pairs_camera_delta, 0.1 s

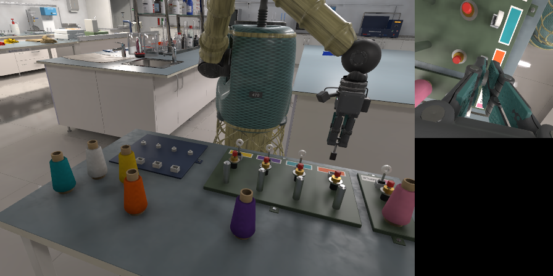R 379 4 745, -3 90 43, 34 -39 85, 8. Camera 455, 3 -90 -43

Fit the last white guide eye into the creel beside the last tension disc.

position x=+11 y=+29 z=+11 rotation rx=-0.4 ry=+0.2 rz=-0.4 grip=-8
